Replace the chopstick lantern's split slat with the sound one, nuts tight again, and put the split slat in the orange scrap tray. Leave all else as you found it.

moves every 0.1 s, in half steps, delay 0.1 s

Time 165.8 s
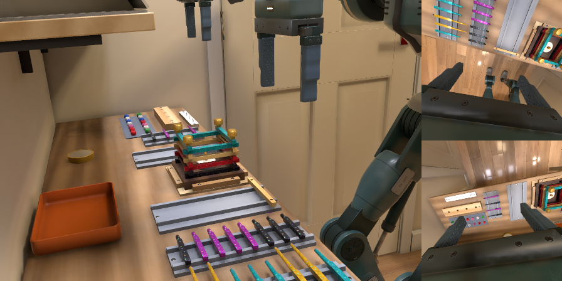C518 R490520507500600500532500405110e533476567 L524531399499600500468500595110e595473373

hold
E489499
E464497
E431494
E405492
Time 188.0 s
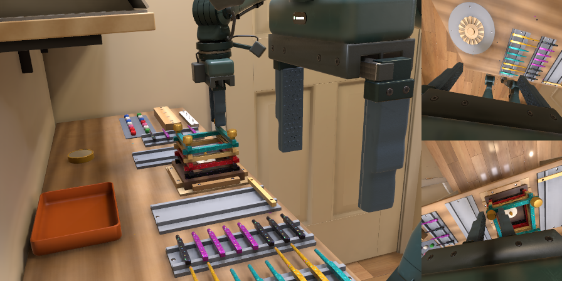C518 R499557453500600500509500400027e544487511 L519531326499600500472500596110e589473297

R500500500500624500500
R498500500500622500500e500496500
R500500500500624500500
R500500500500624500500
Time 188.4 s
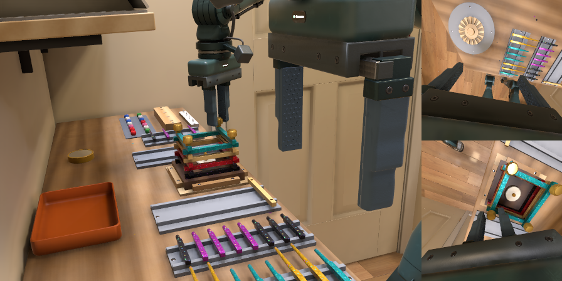C518 R499557453500600500428500431027e544487511 L519531326499600500472500596110e589473297

R500502500500622500500e500494498
R500500500500624500500
R500498500500624502500
R500500502500624502500
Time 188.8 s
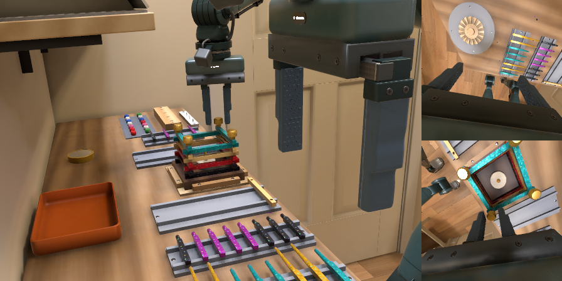C518 R499557453500600500401500513027e544486511 L519531326499600500472500596110e589473297

R500500500500622500500e500494498
R500500500500624500500
R500498500500624500500
R500500500500622500500
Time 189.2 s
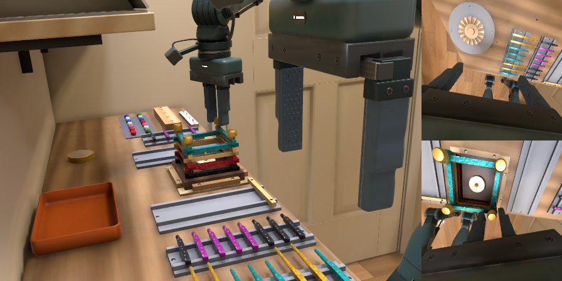C518 R499557453500600500448500585027e544485511 L519531326499600500472500596110e589473297

R500500500500624500500e500494498
R500500500500622502500
R500500500500624502500
R500500500500624500500e500494498
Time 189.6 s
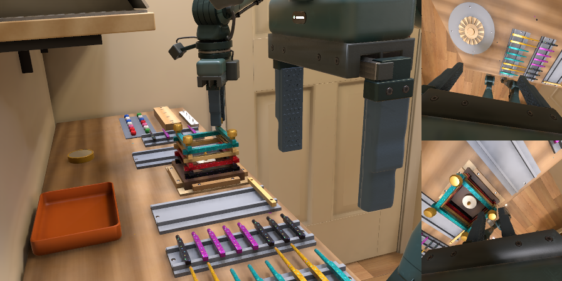C518 R499557453500600500534500594027e544485511 L519531326499600500472500596110e589473297

R500500500500622500500
R500500500500624500500
R500502500500624500500
R500500500500616500484e500494498
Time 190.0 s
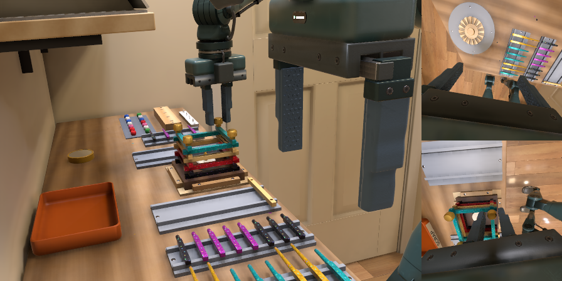C518 R499557453500600500595500532027e544484510 L519531326499600500472500596110e589473297

R500500500500578500500
R500500500500536500500
R500500500
hold
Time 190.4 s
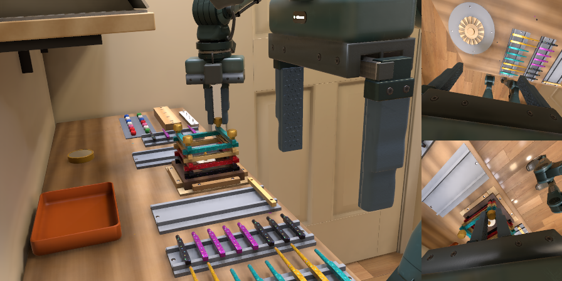C518 R499557453500600500599500485017e544483510 L519531326499600500472500596110e589473297

R500500500500500500492
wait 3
R500500500500448500500
R500500500500398500500
R500500500500378500500e500500500
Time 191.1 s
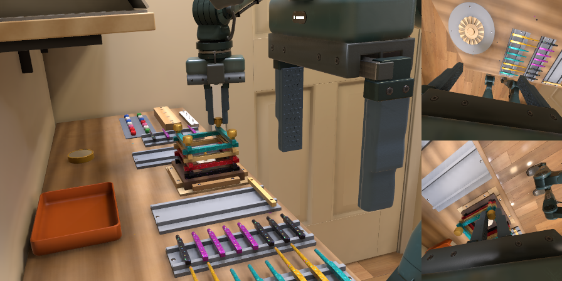C518 R499557453500600500600500509017e544484510 L519531326499600500472500596110e589473297

R500500500500376500500
R500500500500376500500
R500500500500378500500
R500500500500378500500e500500500
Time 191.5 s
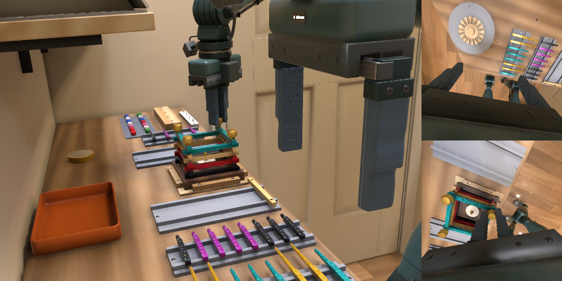C518 R499557453500600500555500583017e544485511 L519531326499600500472500596110e589473297

R500500500500374500500
R500500498502374500500
R500500498502378500500
R500500498500376500500
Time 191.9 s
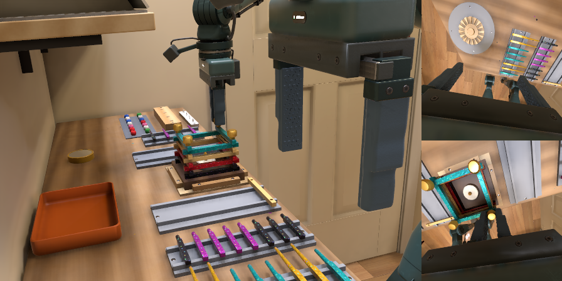C518 R499557453500600500469500595017e544485511 L519531326499600500472500596110e589473297

R500500500500376498500e500500500
R500500500500374498500
R500500498500376500500
R500500498500376500500
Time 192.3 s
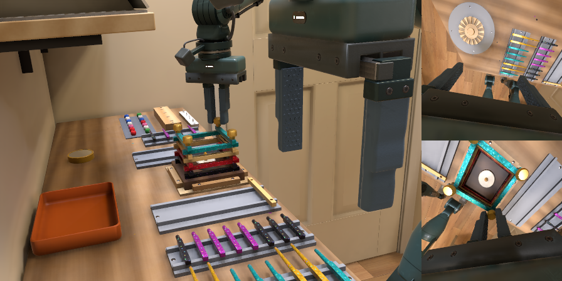C518 R499557454500600500406500535017e544486511 L519531326499600500472500596110e589473297

R500500498500376500500e500500500
R500500498500374498500
R500500498500376498500
R500500498500376498500e500500500
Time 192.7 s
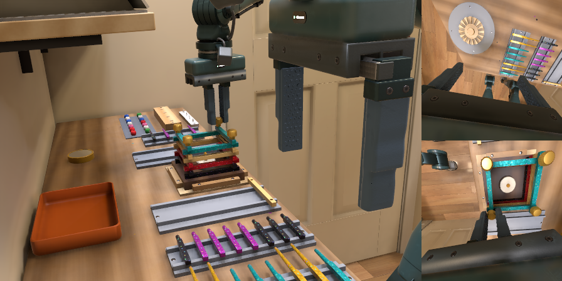C518 R499557453500600500415500448017e544487511 L519531326499600500472500596110e589473297

R502500498500378500500
R502500498500378500500
R500500500500376498500
R500500500500374498500e500500500
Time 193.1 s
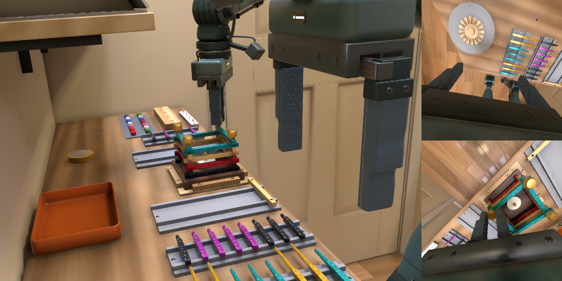C518 R499557453500600500487500401017e544487511 L519531326499600500472500596110e589473297

R500500498500390500510
R500500498500476500500
R500500500500566500500
R500500502500614500500e500492498
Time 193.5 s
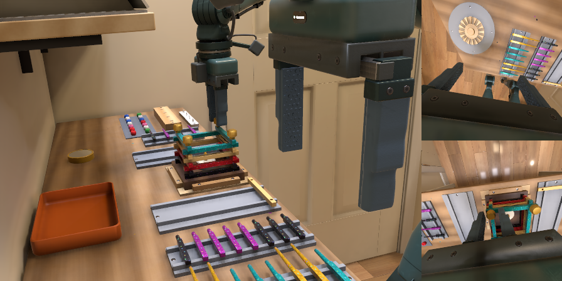C518 R499557453500600500530500405027e544488511 L519531326499600500472500596110e589473297

R500500502500624500500
R500500500500624500500
R500500500500624500500
R500500500500622500500
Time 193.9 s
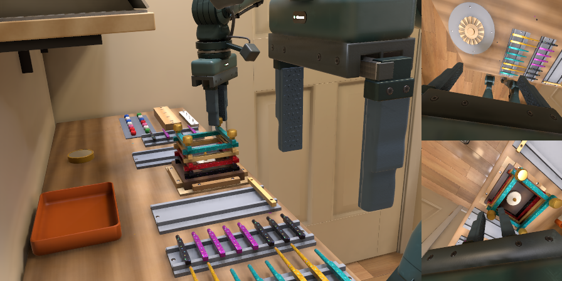C518 R499557453500600500445500416027e544487511 L519531326499600500472500596110e589473297

R500500500500624500500e500492498
R500500500500624500500
R500500500500624500500
R500500500500624500500
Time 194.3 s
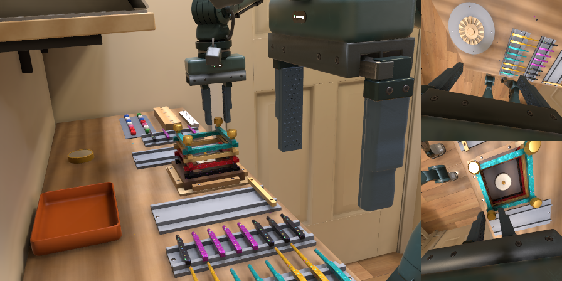C518 R499557453500600500401500490027e544486511 L519531326499600500472500596110e589473297

R500500500500624502500
R500500500500622502500e500492498
R500500500500624500500
R500500500500622500500
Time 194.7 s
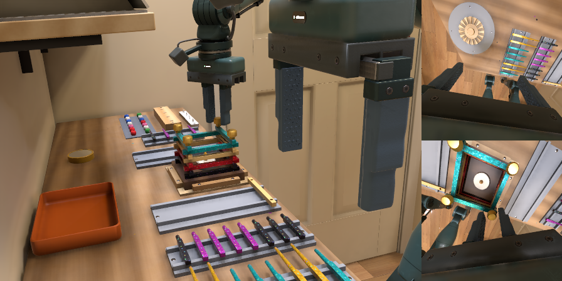C518 R499557453500600500430500572027e544486511 L519531326499600500472500596110e589473297

R500500500500622500500
R500500500500624500500e500494498
R500500500500626500500
R500500500500624500500
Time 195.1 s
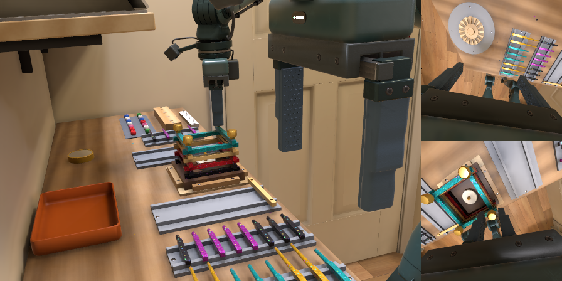C518 R499557453500600500512500599027e544485511 L519531326499600500472500596110e589473297

R500500500500624500500
R500500500500622500500e500494498
R500500500500624500500
R500500500500622500500
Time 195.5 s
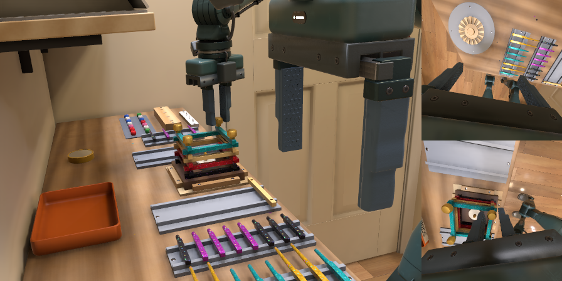C518 R499557453500600500585500552027e544485511 L519531326499600500472500596110e589473297

R500500500500614500484e499490496
R500500500500576500500
R500498500500536500500
hold
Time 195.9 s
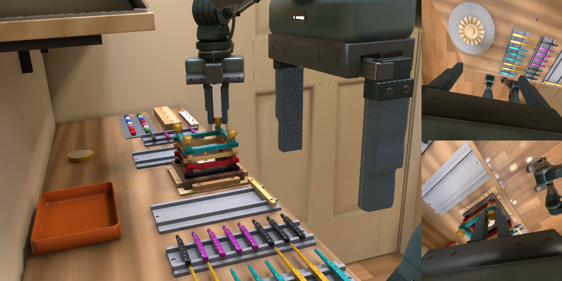C518 R499557453500600500599500488017e544483510 L519531326499600500472500596110e589473297

hold
R500500500500500500493
hold
R500500500500492500500
R500498500500450500500
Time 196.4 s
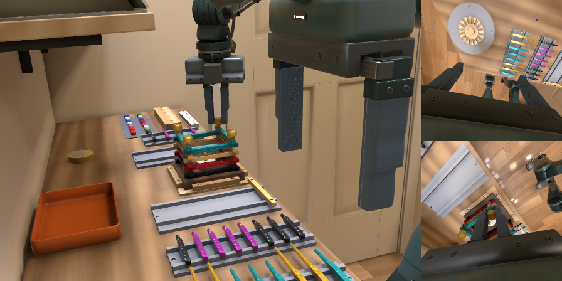C518 R499557453500600500599500486017e544483510 L519531326499600500472500596110e589473297

R500498500500404500500
R500498500500380500500
R500498500500376500500
R500500500500376500500e500500500
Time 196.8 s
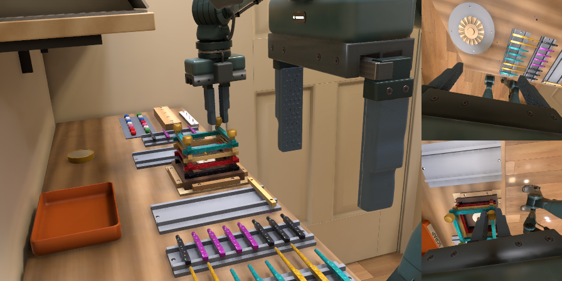C518 R499557453500600500586500551017e544484510 L519531326499600500472500596110e589473297

R500500500500376500500
R500498500500376500500
R500500500500376500500
R500500500500376500500e500500500
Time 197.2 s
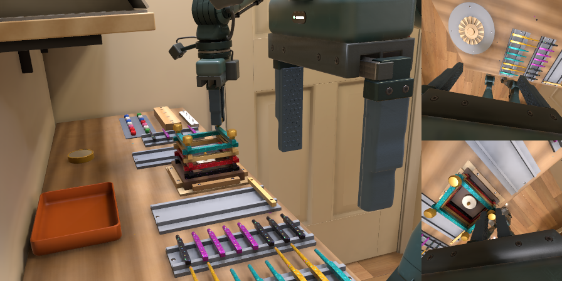C518 R499557453500600500513500599017e544485511 L519531326499600500472500596110e589473297

R500500500500376500500
R500498498500376500500
R500498498500376500500
R500500500500376500500e500500500
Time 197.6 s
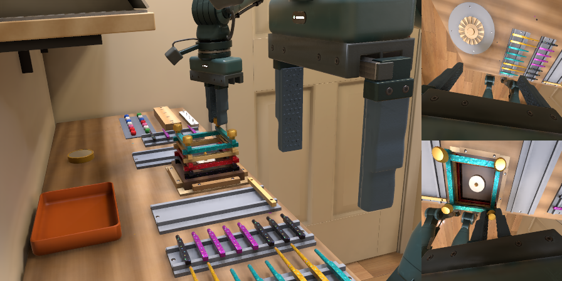C518 R499557453500600500431500572017e544486511 L519531326499600500472500596110e589473297

R500500500500374500500
R500498498500376500500
R500498498500376500500
R500500500500374500500e500500500
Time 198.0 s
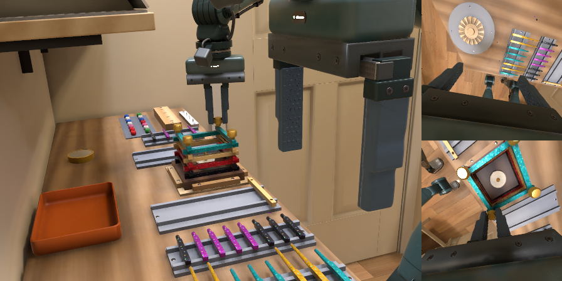C518 R499557453500600500400500491017e544486511 L519531326499600500472500596110e589473297

R500500500500376500500
R500500498500376498500
R500500498500378498500
R500500500500378500500e500500500
